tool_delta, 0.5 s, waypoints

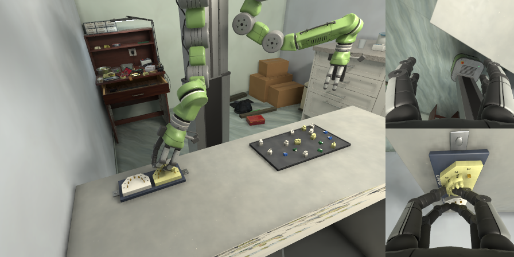R -144 451 552, -50 85 -17, 35 1 -94, 8, tips 18 -12 146, 18 12 146, -18 7 144, -18 -6 144. L 661 382 1009, 0 100 0, -66 0 -75, 126, tips 18 74 147, 18 -74 147, -18 -74 147, -18 74 147. Base. Camera 504, -4 50 86, 100 7 0

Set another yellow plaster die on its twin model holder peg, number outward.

R500500500500500500507t500497500i500503500m500502500r500497500 L500500500 B500500500
